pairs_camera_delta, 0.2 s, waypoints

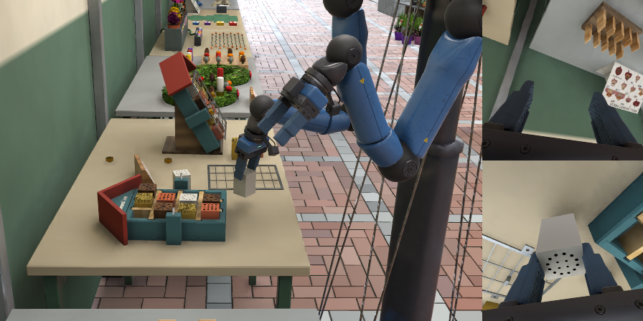R 12 36 1795, -22 83 51, -65 26 -71, 48. L 67 -60 1235, -67 74 0, 38 34 -86, 72. Base. Camera 797, 2 -93 -36

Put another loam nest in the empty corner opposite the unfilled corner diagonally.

R: position x=-46 y=-39 z=-49 rotation rx=+0.4 ry=-18.7 rz=-7.4 grip=-10 | L: position x=+1 y=+0 z=+0 rotation rx=+0.0 ry=+0.2 rz=-0.3 | base forward=+0 left=+0 turn_left=+0.0
